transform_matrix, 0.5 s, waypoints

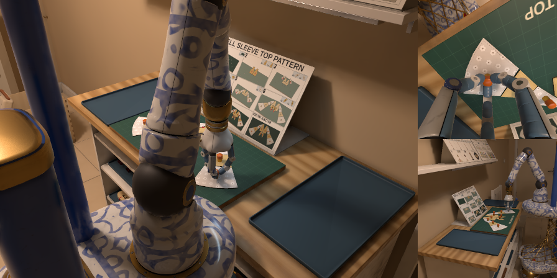R 344 178 44, 0 0 -100, 83 55 0, 11, tips 0 -14 146, 13 7 145, -11 7 145. Base. Camera -204 -431 693, 54 63 -55, 76 -65 0
matrix: -0.554 0.833 0.005 0.344 0.833 0.554 0.000 0.178 -0.003 0.004 -1.000 0.044; gripper: 0.011; thumb: 0.000 -0.014 0.146; index: 0.013 0.007 0.145; middle: -0.011 0.007 0.145
base: 0.000 0.000 0.000

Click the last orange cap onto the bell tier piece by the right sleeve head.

matrix: -0.554 0.833 0.004 0.344 0.833 0.554 0.000 0.177 -0.003 0.004 -1.000 0.046; gripper: 0.000; thumb: 0.000 0.000 0.139; index: -0.006 -0.003 0.134; middle: 0.006 -0.003 0.135
